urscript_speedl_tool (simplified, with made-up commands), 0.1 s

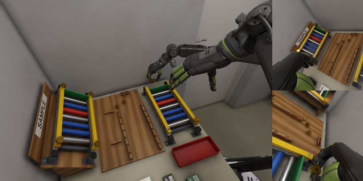R 79 655 768, 0 100 0, -100 0 -8, 19, tips 15 31 124, 24 64 125, 6 65 125, -10 42 56, -22 41 51. L 156 326 350, 1 100 0, 95 -1 -31, 96, tips 15 12 123, 21 -106 124, 4 -106 125, -13 -107 122, -28 -104 102. Base. Camera 782, -5 70 72, 100 6 0

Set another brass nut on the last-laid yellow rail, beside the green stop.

right: speedl(in_tool([0.006, -0.015, -0.011, 0.00, 0.00, 0.00]), a=5)
right: rq_move(245)
right: set_thumb([0.000, 0.000, 0.000])
right: set_index([0.000, 0.000, 0.000])
right: set_middle([0.000, 0.000, 0.000])
right: set_ring([0.000, 0.000, 0.000])
right: set_little([0.000, 0.000, 0.000])
left: speedl(in_tool([0.000, 0.022, -0.008, 0.00, 0.00, 0.00]), a=5)
left: rq_move(0)
left: set_thumb([0.000, 0.000, 0.000])
left: set_index([0.000, 0.000, 0.000])
left: set_middle([0.000, 0.000, 0.000])
left: set_ring([0.000, 0.000, 0.000])
left: set_little([0.000, 0.000, 0.000])
set_base([0.000, 0.000, 0.00])
